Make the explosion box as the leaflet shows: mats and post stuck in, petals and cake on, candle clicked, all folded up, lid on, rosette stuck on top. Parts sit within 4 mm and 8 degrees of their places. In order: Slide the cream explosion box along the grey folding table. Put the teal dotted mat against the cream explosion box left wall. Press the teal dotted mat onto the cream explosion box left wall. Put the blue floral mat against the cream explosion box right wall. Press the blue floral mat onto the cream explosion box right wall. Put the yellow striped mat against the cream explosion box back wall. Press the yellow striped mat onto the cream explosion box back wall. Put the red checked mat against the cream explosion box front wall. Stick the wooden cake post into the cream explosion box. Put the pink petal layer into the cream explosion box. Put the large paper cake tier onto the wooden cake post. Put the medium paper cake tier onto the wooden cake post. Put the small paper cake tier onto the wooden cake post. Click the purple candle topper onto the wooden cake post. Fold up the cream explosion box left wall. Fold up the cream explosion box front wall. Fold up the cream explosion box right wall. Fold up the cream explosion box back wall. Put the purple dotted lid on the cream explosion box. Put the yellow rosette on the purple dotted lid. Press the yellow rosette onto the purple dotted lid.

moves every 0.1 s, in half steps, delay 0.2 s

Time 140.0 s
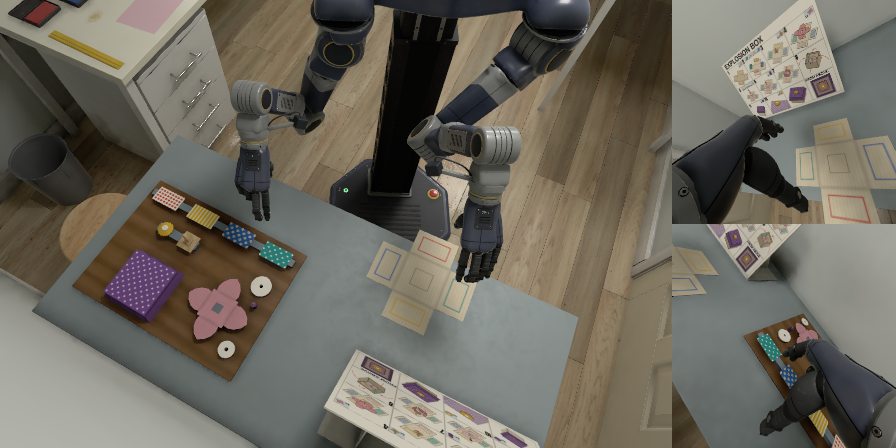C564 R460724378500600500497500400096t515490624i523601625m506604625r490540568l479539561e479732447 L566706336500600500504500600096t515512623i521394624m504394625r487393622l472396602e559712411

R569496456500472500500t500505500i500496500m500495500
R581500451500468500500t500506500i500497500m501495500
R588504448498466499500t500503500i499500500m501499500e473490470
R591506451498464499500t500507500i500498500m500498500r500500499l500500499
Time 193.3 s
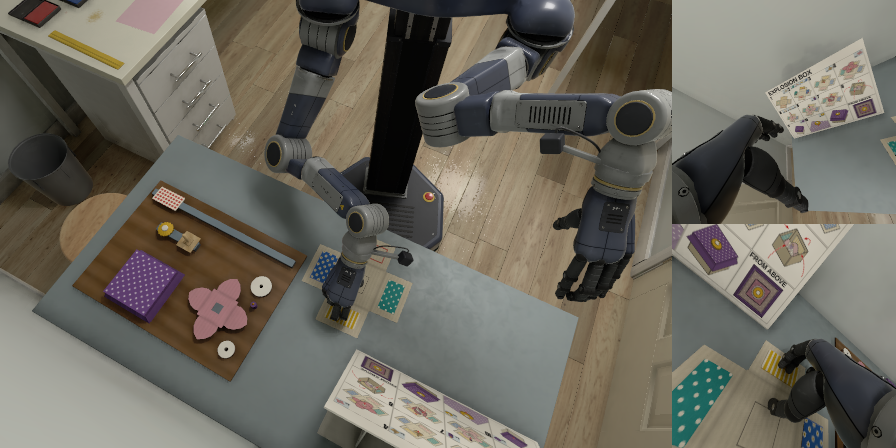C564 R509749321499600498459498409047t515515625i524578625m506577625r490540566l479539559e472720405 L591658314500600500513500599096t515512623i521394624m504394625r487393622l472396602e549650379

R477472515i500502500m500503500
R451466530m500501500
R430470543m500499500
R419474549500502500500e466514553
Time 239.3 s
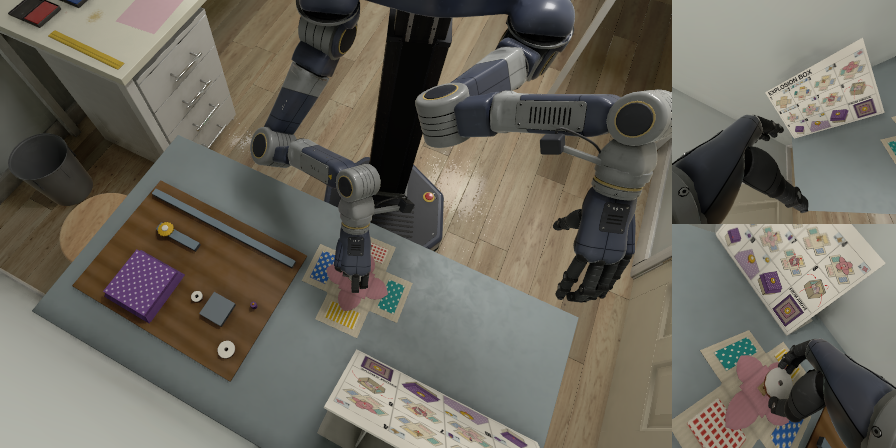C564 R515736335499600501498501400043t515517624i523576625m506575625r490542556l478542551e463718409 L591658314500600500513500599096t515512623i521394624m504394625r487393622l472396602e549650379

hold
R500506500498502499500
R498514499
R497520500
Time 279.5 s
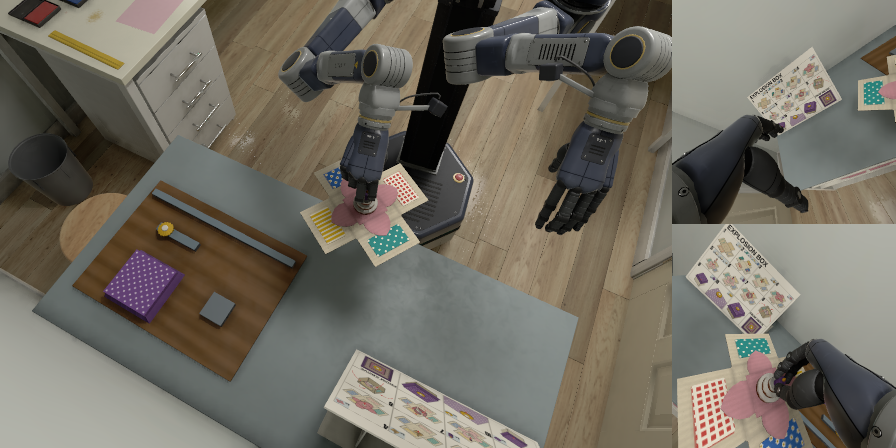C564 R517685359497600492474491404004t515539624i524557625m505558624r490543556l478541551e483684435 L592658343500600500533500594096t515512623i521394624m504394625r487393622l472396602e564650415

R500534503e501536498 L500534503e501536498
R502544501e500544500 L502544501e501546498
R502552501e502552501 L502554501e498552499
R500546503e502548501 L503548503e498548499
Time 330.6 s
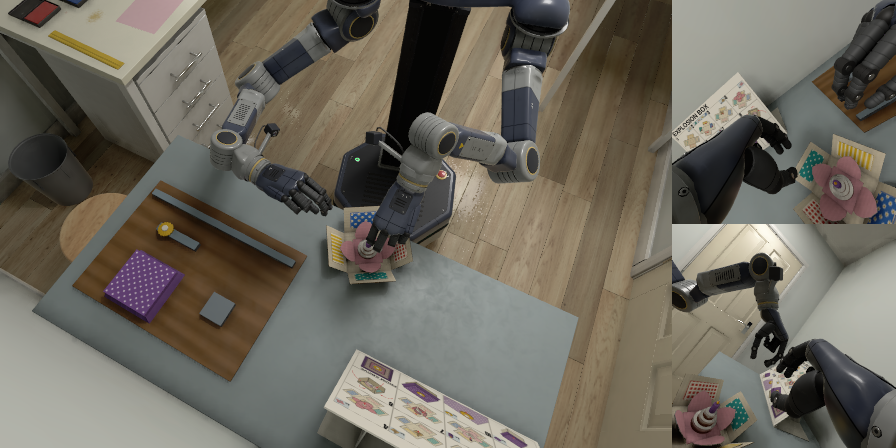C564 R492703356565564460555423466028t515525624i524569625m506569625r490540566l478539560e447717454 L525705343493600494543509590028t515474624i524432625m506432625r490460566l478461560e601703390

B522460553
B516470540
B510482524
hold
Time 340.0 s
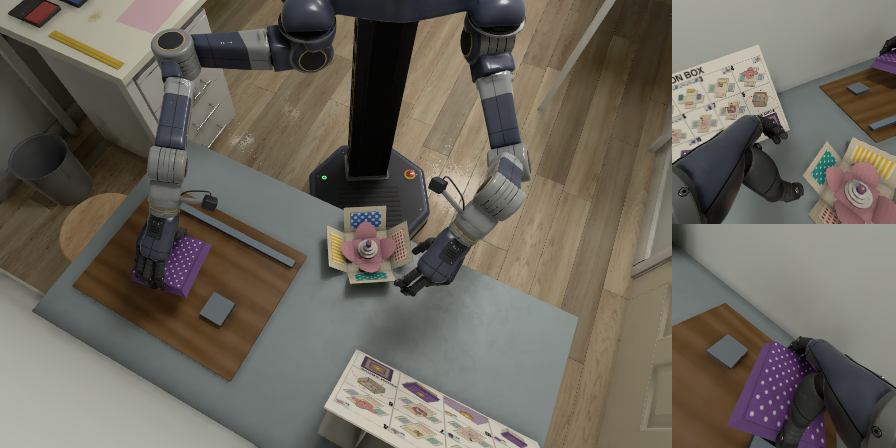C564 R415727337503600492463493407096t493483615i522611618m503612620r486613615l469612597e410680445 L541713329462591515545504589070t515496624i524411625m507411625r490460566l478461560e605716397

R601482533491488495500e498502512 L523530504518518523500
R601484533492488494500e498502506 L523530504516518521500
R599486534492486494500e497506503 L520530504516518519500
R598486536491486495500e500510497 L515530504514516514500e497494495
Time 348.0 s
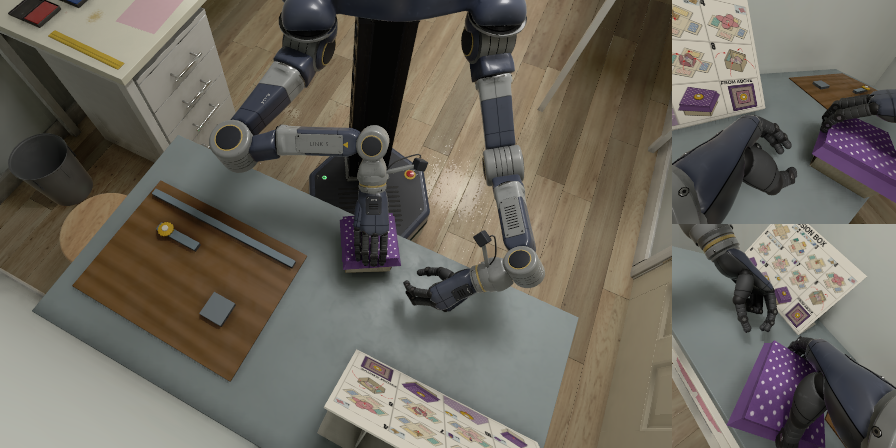C564 R527734355506599491498491400096t493483616i522611618m503612620r486613615l469612597e446695392 L548737330446570546565500576028t515474624i524431625m506432625r490460566l479461560e604721400

R500514500 L500498503
R502516501502498501500
R500518503
hold
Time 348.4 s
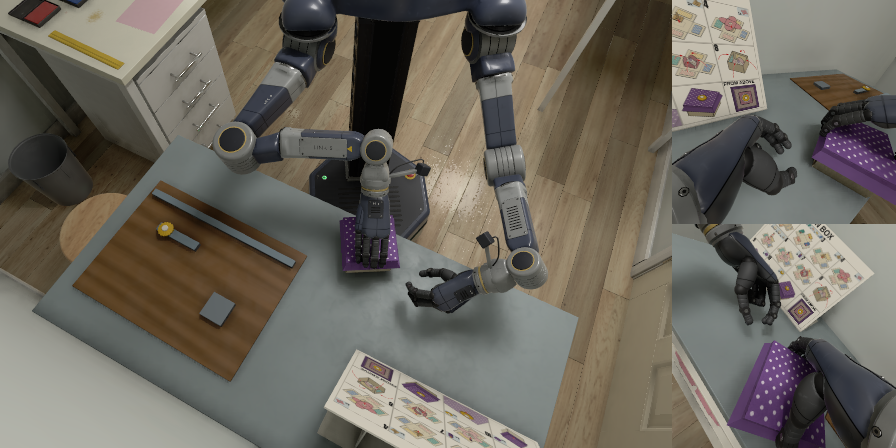C564 R527736355502600494498494400096t493483616i522611618m503612620r486613615l469612597e448695391 L549737330446570546565500576028t515474624i524431625m506432625r490460566l479461560e604721399

R499504502
hold
hold
hold
hold
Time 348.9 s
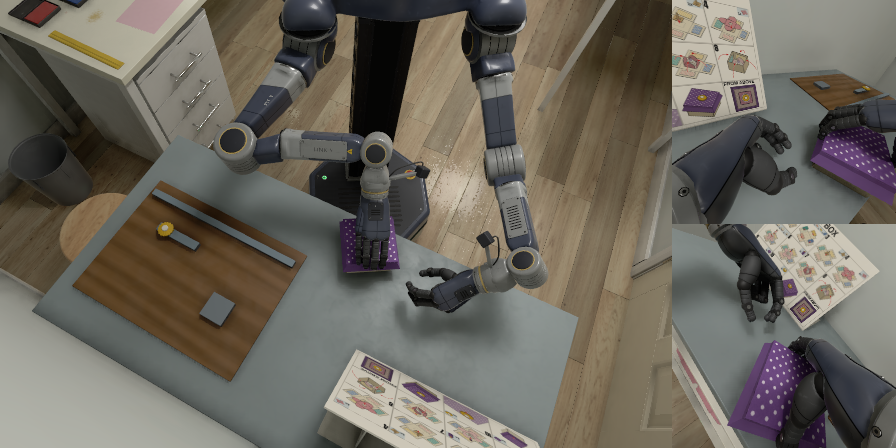C564 R527738355502600495499495400096t493482615i522611618m503612620r486613615l469612597e448696392 L549737330446570546565500576028t515474624i524431625m506432625r490460566l479461560e604721399

L499498502
hold
L499500502
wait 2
Rt500510503i500497501m500497501r500495502
Rt500503501i500499500m500499500r500498501
Rt500499499i500501499m500501499r500501499l500501499
Rt500497499i500502499m500502499r500502498l500502498
Rt503496499i500503498m500503498r500503498l500504497
Rt502495498i500504497m500504497r500504497l500504496
Rt514487493i499511493m500510493r501511493l500509491
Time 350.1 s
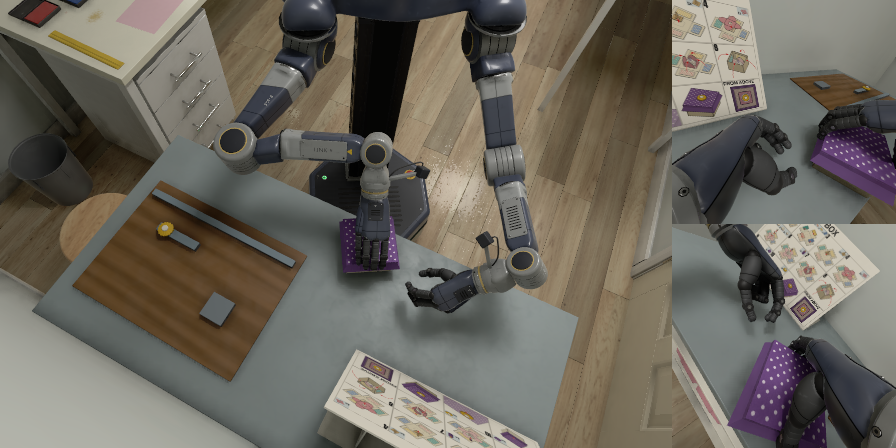C564 R527738355502600495499495400096t492481614i522613617m503614619r486615614l469612597e448696392 L549737330446570546565500576028t515474624i524431625m506432625r490460566l479461560e604721399

Rt518487491i499512493m500510494r501511493
Rt517492494i499510495r501507496l501505494
Rt511498498i499504499m501504498r501502500
Rt504501501i500500501l501501499
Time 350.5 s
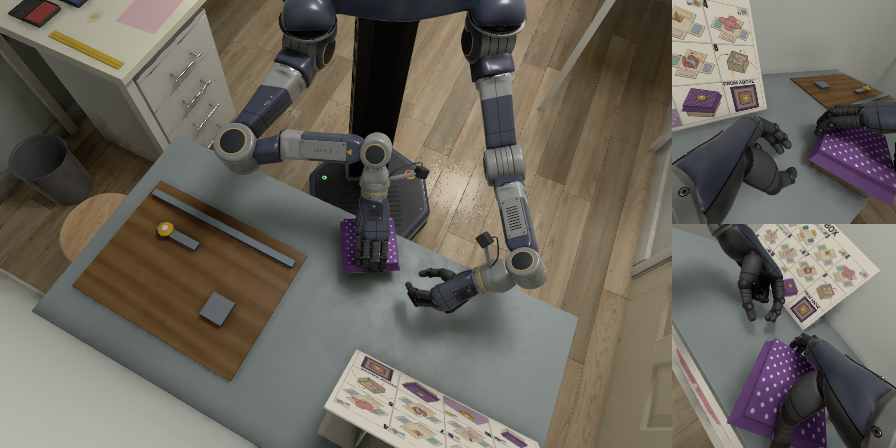C564 R527739355502600494499494400096t505467608i522623611m503623613r486626607l469621588e448696392 L549737330446571546565500576028t515474624i524431625m506432625r490460566l479461560e604721399

Rt505501500i500499501
Rt499502500
Rt500501501
Rt498500501
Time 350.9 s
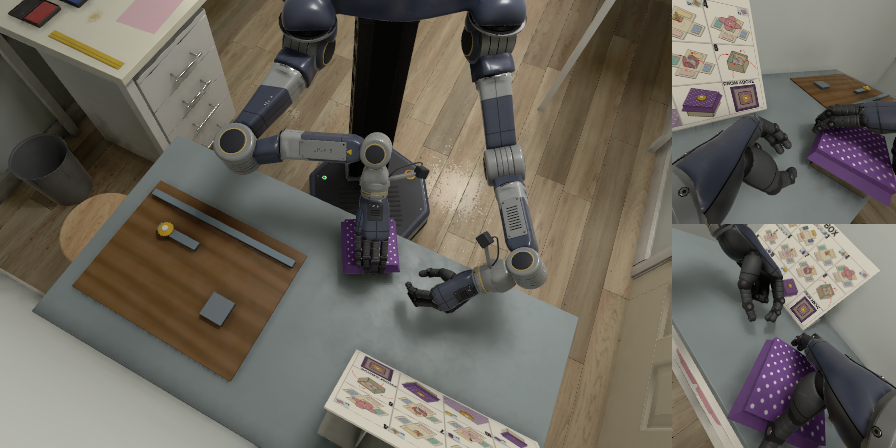C564 R527739355502600494499494400096t516466607i521627610m504627611r487628607l470623586e448696392 L549737330446570546565500576028t515474624i524431625m506432625r490460566l479461560e604721399

R500496503
R500490503
R502482501e504486495
R502474501e502480494
R500456503e502478494
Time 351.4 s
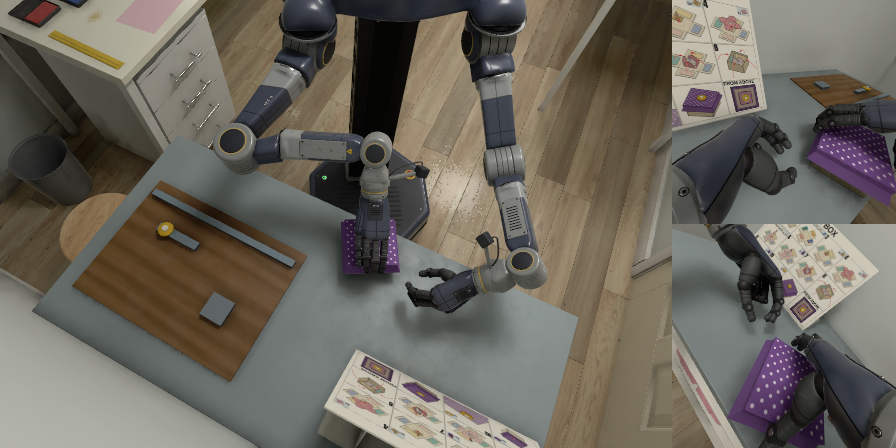C564 R527738355502600494499494400096t515466609i521627610m504627611r487628607l470623586e448696392 L549737330446570546565500576028t515474624i524431625m506432625r490460566l479461560e604721399

R500442503e504472493
R500444503
R500458503
R499476502
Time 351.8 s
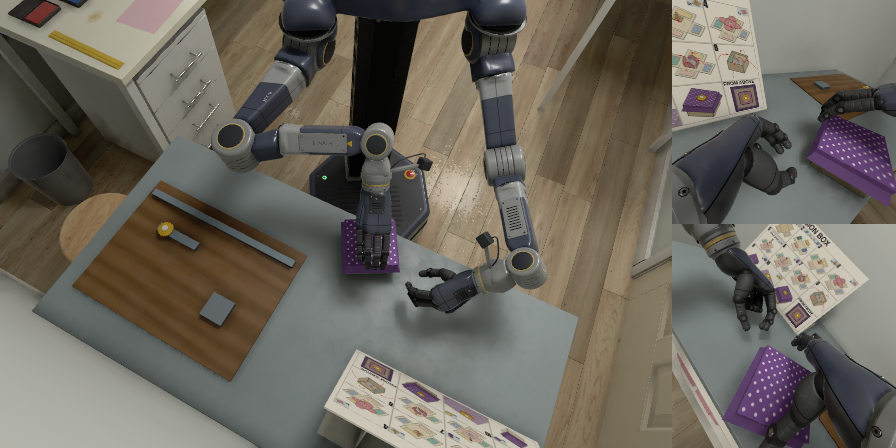C564 R527729355502600494498494400096t515466609i521627610m504627611r487628607l470623586e448690390 L549737330446570546565500576028t515474624i524431625m506432625r490460566l479461560e604720399

R500492500
hold
hold
L507486504
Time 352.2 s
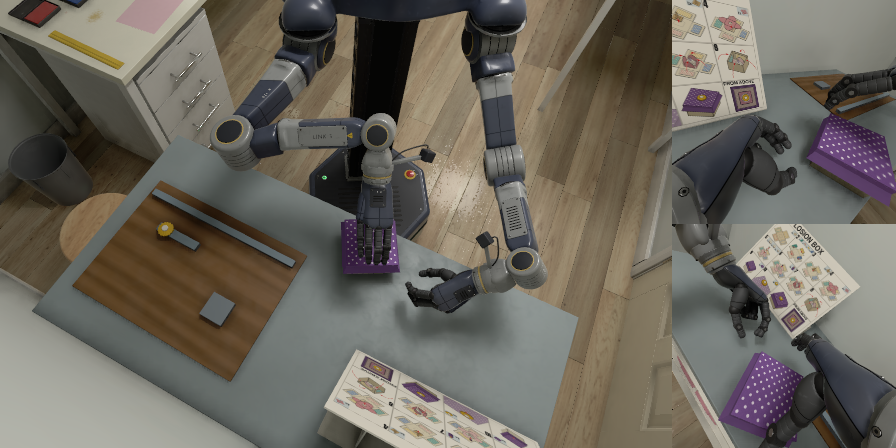C564 R527723355502600494499494400096t515466609i521627610m504627611r487628607l470623586e449688390 L549737330446570546565500576028t515474624i524431625m506432625r490460566l479461560e604721399

L519472503
L536456504
L550446506
R500498503 L563440506e533468491
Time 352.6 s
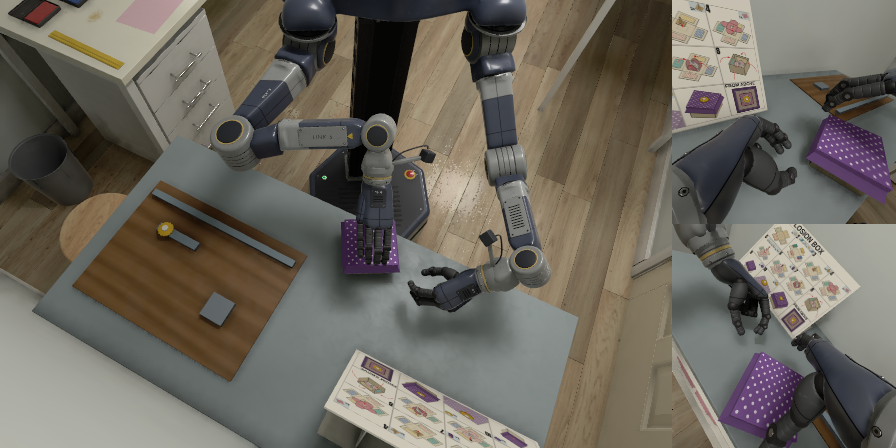C564 R527723355502600494499494400096t515466609i521627610m504627611r487628607l470623586e449688390 L551734330446571546565500576028t515474624i524431625m506432625r490460566l479461560e605720399

L570440507e539464491
L574442508
L577446508
L579448506
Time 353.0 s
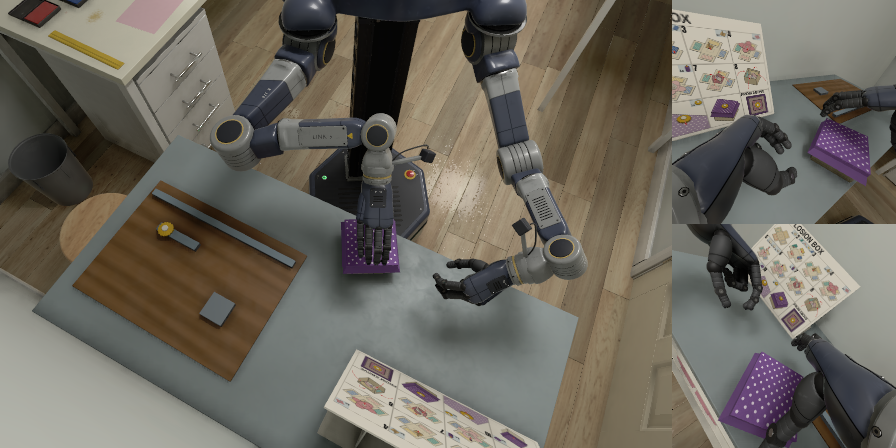C564 R527723355502600494499494400096t515466609i521627610m504627611r487628607l470623586e449688390 L564722331446571546565500576028t515474624i524431625m506432625r490460566l479461560e612714398

L579452506
L576460509
L569470508
L553484505
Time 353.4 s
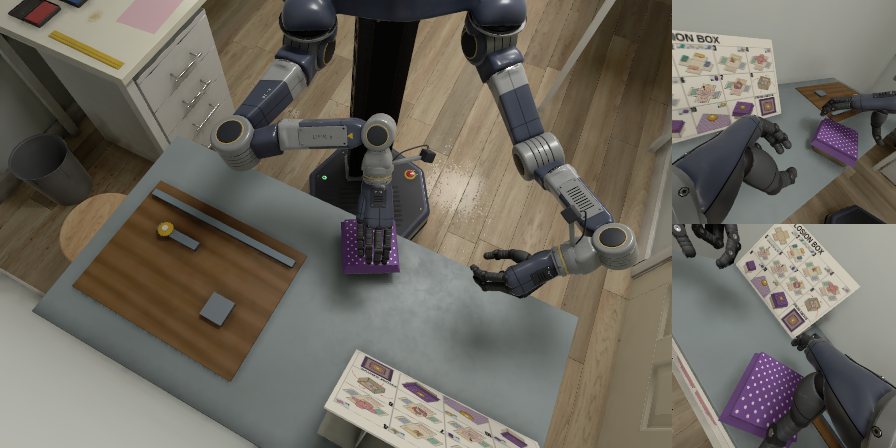C564 R527723355502600494499494400096t515466609i521627610m504627611r487628607l470623586e449688390 L581711331446570546565500576028t515474624i524431625m506432625r490460566l479461560e619706397

L533494504
L515500504
L503500503
hold
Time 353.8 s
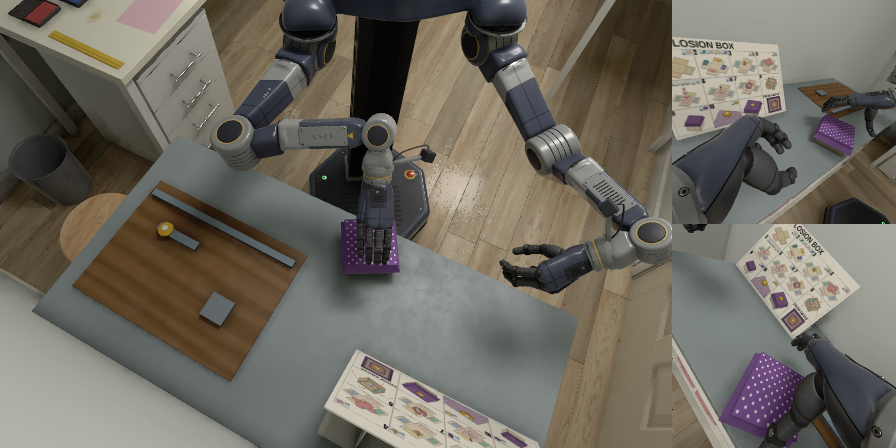C564 R527723355502600494499494400096t515466609i521627610m504627611r487628607l470623586e449688390 L593707332446570546565500576028t515474624i524431625m506432625r490460566l479461560e623700397

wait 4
L497498503
hold
L499498504
hold
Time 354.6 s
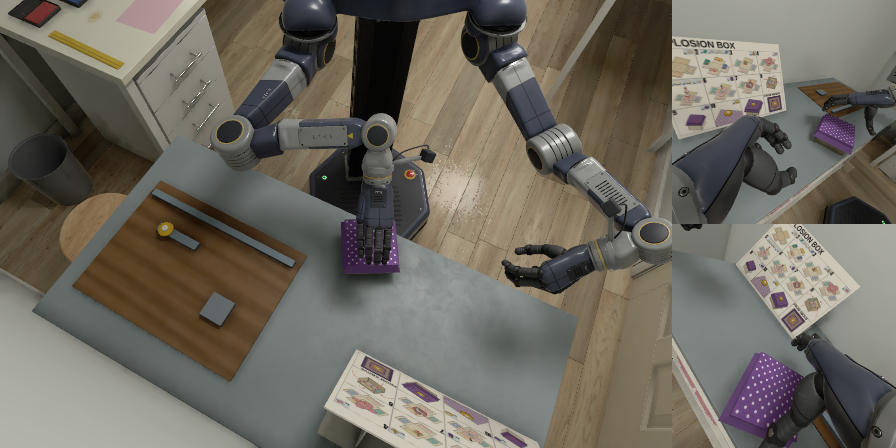C564 R527723355502600494499494400096t515466609i521627610m504627611r487628607l470623586e449688390 L594707332446570546565500576028t515474624i524431625m506432625r490460566l479461560e624700397

hold
B499497495
B494487482
B488474465
B483463450
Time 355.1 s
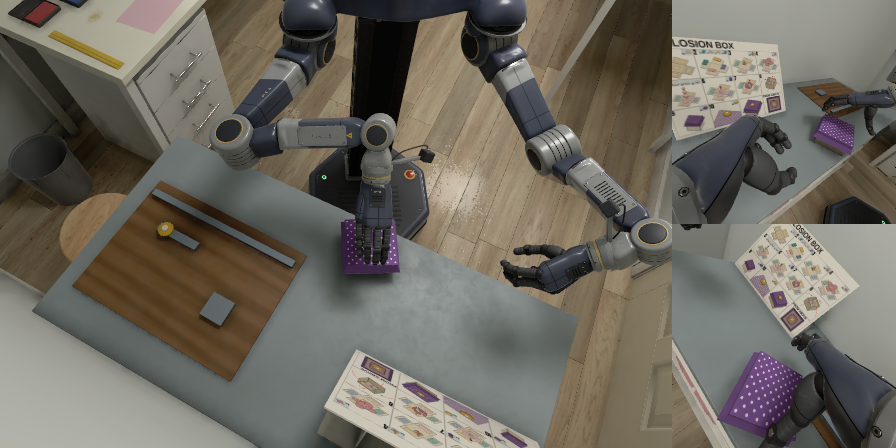C564 R525723355501600494497494400096t515466609i521627610m504627611r487628607l470623586e448688390 L592707332446570547566500575028t515474624i524431625m506432625r490460566l479461560e623700397

B480457441
B479457441
B482462448
B487471460
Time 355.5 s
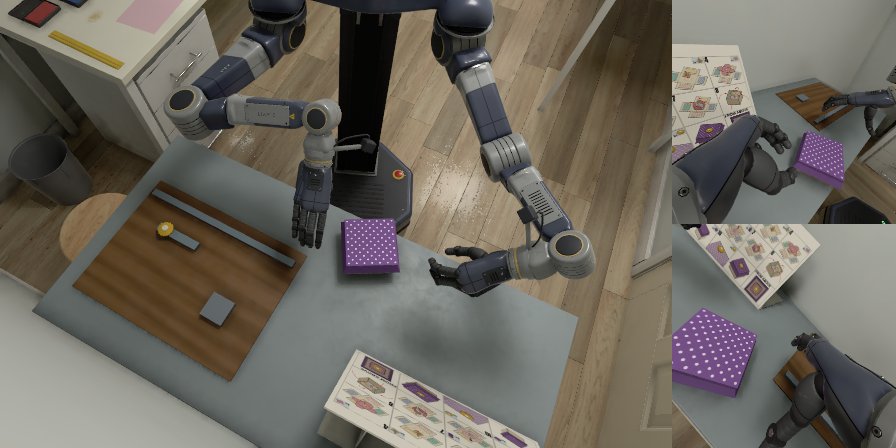C564 R488723366501600494482494402096t515466609i521627610m504627611r487628607l470623586e421688410 L550706333455571555577500564028t515474624i524431625m506432625r490460566l479461560e596700392

B493484477
hold
hold
hold
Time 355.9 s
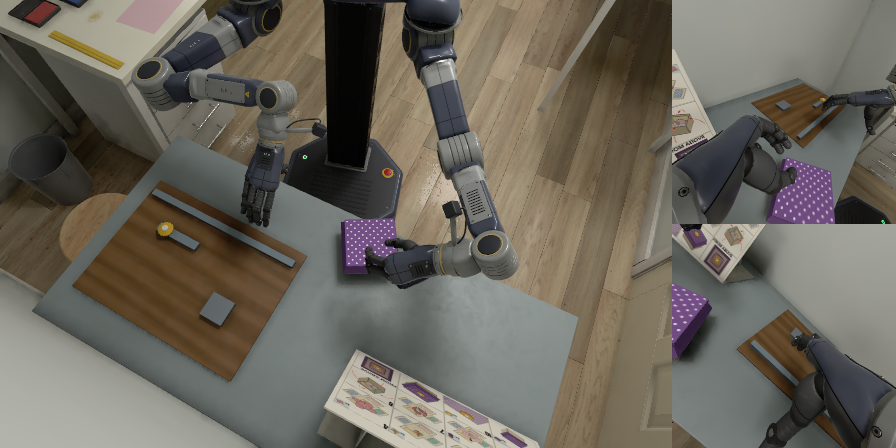C564 R466723376501600494472494404096t515466609i521627610m504627611r487628607l470623586e401688430 L524706337461571559583500555028t515474624i524431625m506432625r490460566l479461560e572700390

hold
hold
hold
hold
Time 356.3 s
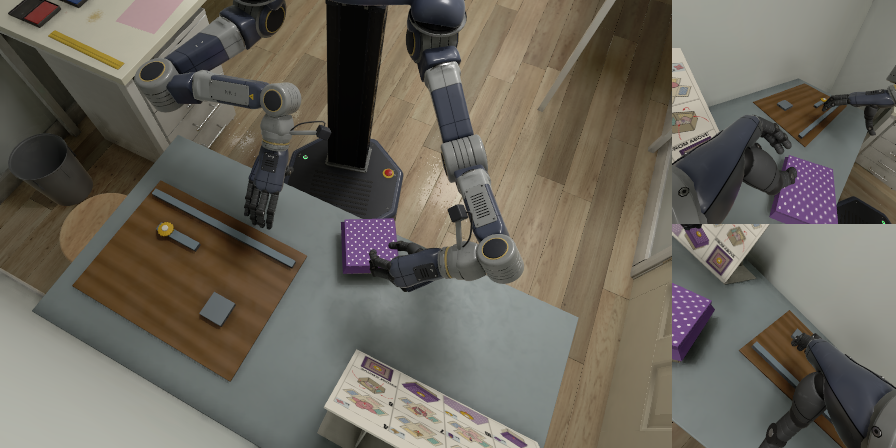C564 R468723375500600494472494404096t515466609i521627610m504627611r487628607l470623586e401688430 L526707336460570559583500556028t515474624i524431625m506432625r490460566l479461560e572700390

hold
hold
hold
Rt500501501i500499501
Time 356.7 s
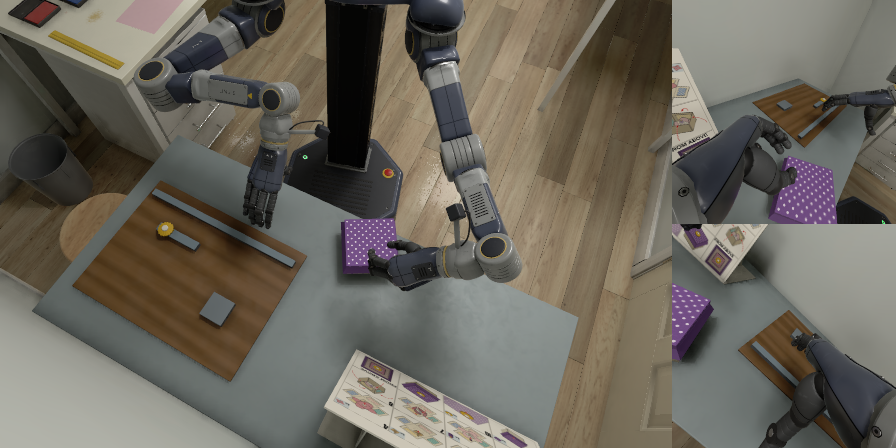C564 R467723375500600494472494404096t515466609i521627610m504627611r487628607l470623586e401688430 L526707336460570559583500556028t515474624i524431625m506432625r490460566l479461560e572700390

Rt500505505i501495506m500497503r500491504l500498502
Rt501511509i502490509m501490508r500455508l501482514
Rt500517511i502485511m502486511r501422485l506441516
Rt500517510i502485509m502484511r502428463l509422487
Rt501511506i501488506m501488507r502461454l507440460
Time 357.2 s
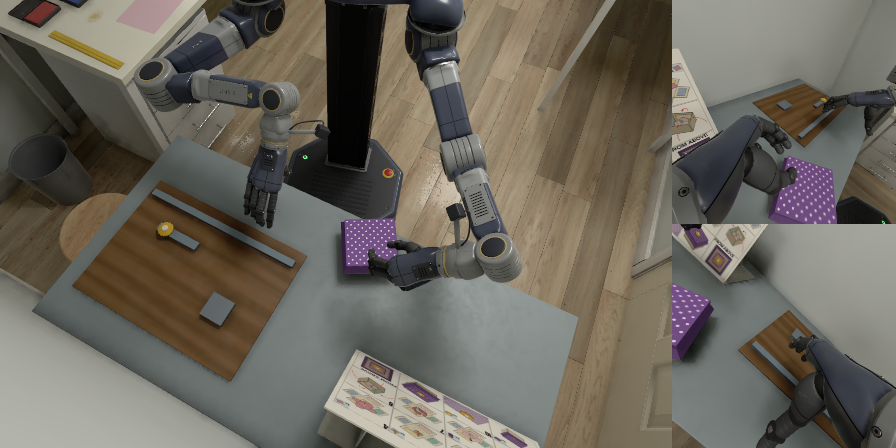C564 R467723375500600494472494404096t515474615i523620617m505621616r487597615l471611596e401688430 L526707336460570559583500556028t515474624i524431625m506432625r490460566l479461560e572700390

Rl504475459
Rt500502501m500497501l501497483
Rr501499497
R492494501500502500500t499508501i500492501m500491500r500500498l500500497
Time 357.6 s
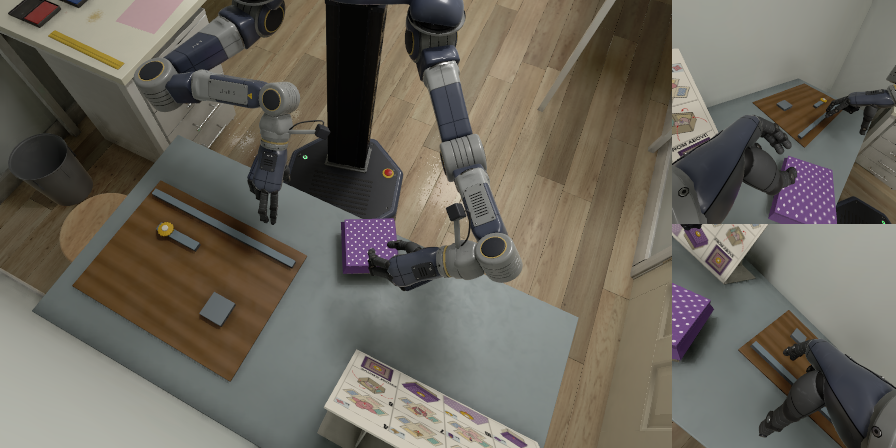C564 R467723375500600494472494404096t516487623i524606624m506607625r490541569l479539563e401688430 L526707336460570559583500556028t515474624i524431625m506432625r490460566l479461560e572700390

R477486499500504500500t500511501i500488501m500488500
R453484497500508500500t500513501i500487500m500488500r500500499l500500497
R426490492503514500500t500512500i500489500m500488500
R407496490503518500500t500512500i500488500m500488500e460502547
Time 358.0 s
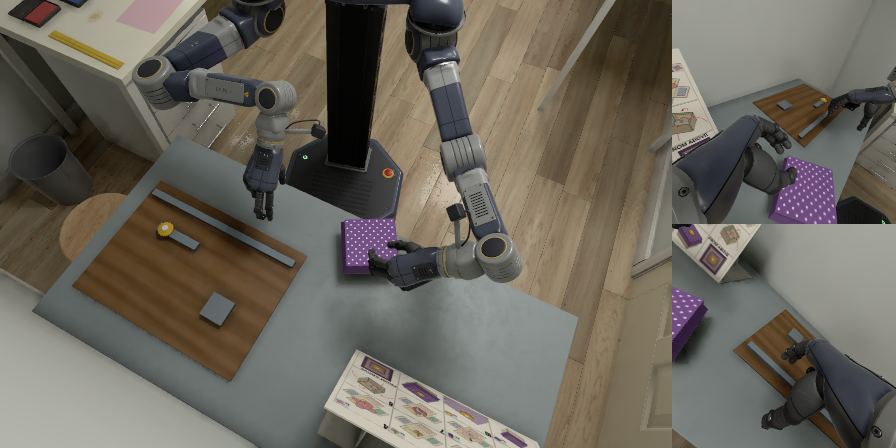C564 R464721375500600494470494405084t515497624i524595626m506597625r490540566l479539560e400687431 L526707336460570559583500556028t515474624i524431625m506432625r490460566l479461560e572700390

R398502490503518500500t500505500i500495500m500489500e461500553
R397506489502518501500t500506500i500496500m500495500e463504553
R395510488502520501500t500502500i500499500m500499500e467506551
R395514488503520500500t500508500i499496500m500499500r500500499l500500499e473508548
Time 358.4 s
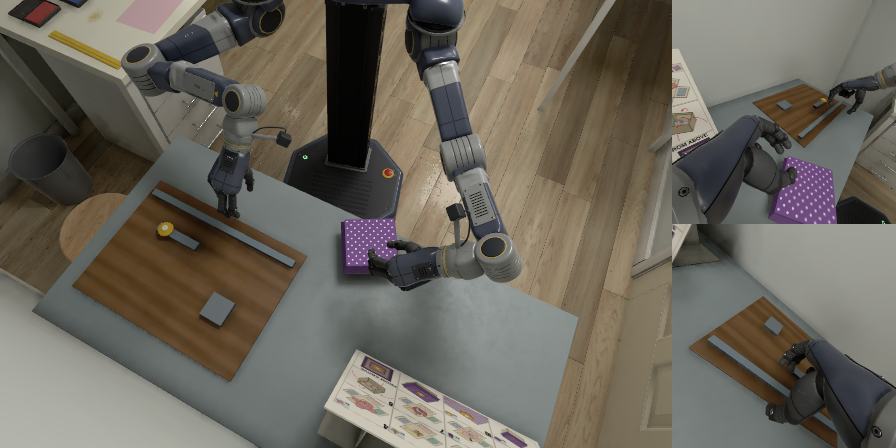C564 R443721373500600496458497409060t515508624i524584625m506583625r490540566l479539560e392688441 L526707336460570559583500556028t515474624i524431625m506432625r490460566l479461560e572700390

R397516489503520500500t500501500i500499500r499500500l501500500e480514543
R398520487500520500500t500507500i500496500m500495500r500500499l500500499e485514537
R398522487500520500500t500499500i501500500m500499500r500500501l500500501e487512534
R402526488503518500500e491512526
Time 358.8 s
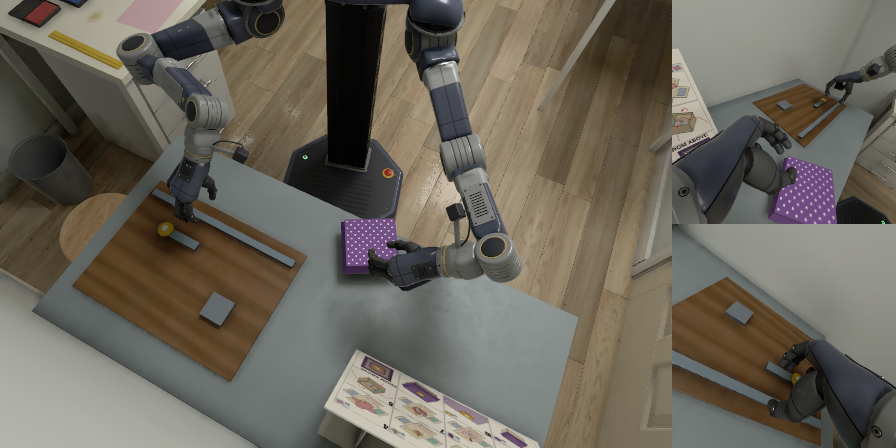C564 R420724370500600498445498417053t515513625i524581625m506582625r490540565l479539559e386690452 L526707336460570559583500556028t515474624i524431625m506432625r490460566l479461560e572700390

R410530489503516500500i500501500e495512519
R428530492500514500500e497512513
R454526495499510502500
R477518499
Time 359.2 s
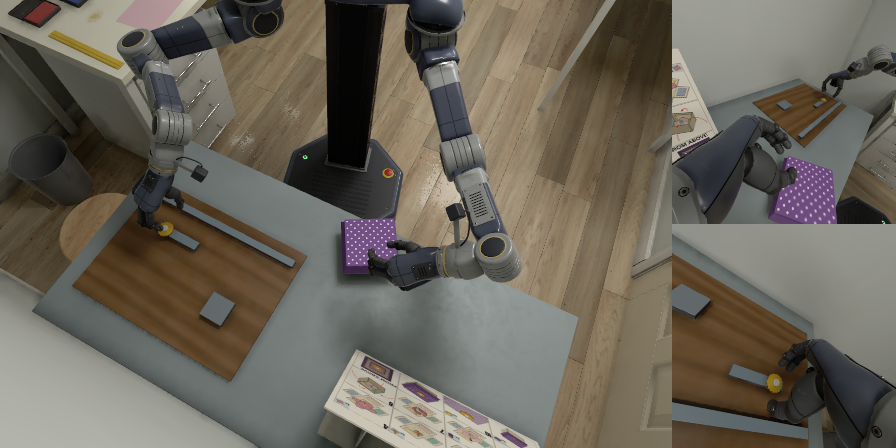C564 R399731367500600500434500425053t515513625i524581625m506581625r490540566l478539560e384692458 L526707336460571559583500556028t515474624i524431625m506432625r490460566l479461560e572700390

R493506502500502500500
hold
R502498501
hold
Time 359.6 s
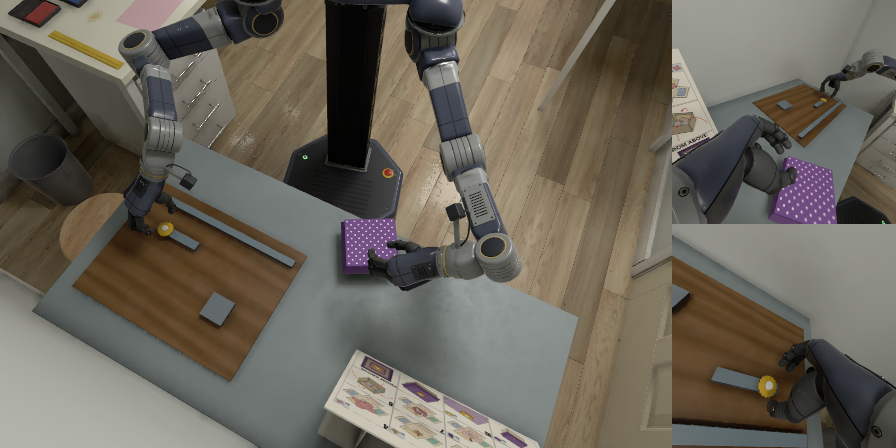C564 R395734366500600500432500427053t515513625i524581625m506581625r490540566l478539560e384694459 L526707336460570559583500556028t515474624i524431625m506432625r490460566l479461560e572700390

R500508500
R500524500
R498534499499500502500
R498536499
R499532502
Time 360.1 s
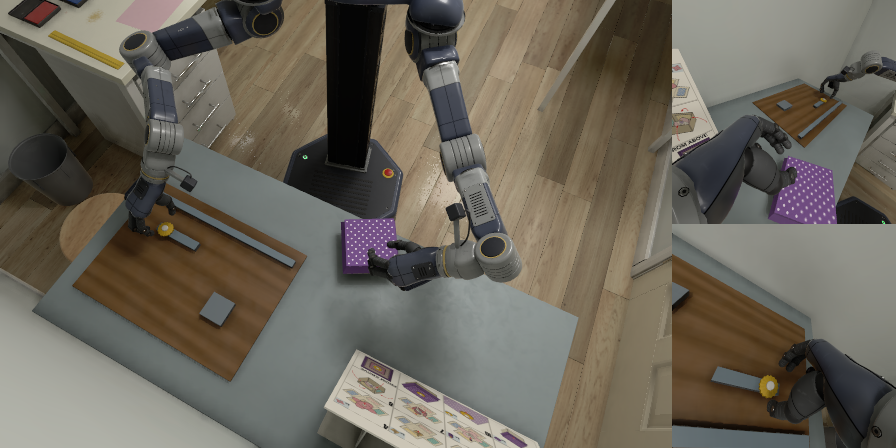C564 R395737366500600500432500427053t515513625i524581625m506581625r490540566l478539560e384695459 L526707336460571559583500556028t515474624i524431625m506432625r490460566l479461560e572700390

R500528503
R500520503e503504497
R502508501
R502500501
